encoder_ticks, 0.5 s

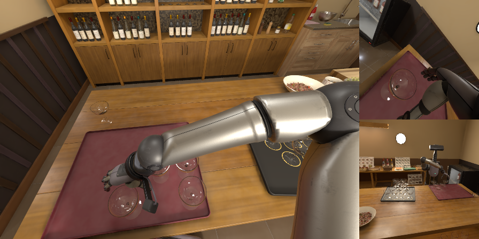R joints 129 12 74 126 -65 -28 9, 240 171 1077, -3 -1 -100, -9 100 0, 81, tips 13 -18 99, 18 97 100, 4 98 101, -11 98 97. Torso joints 826. Base. Camera 130 10 1500, 68 9 -72, 13 -99 0
3511,2190,2885,3478,1311,1731,2152,81,13,-18,99,18,97,100,4,98,101,-11,98,97,826,0,0,2048

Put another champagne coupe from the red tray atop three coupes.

3509,2115,2899,3473,1267,1766,2167,81,13,-19,99,18,97,99,4,98,100,-11,99,97,825,0,0,2048
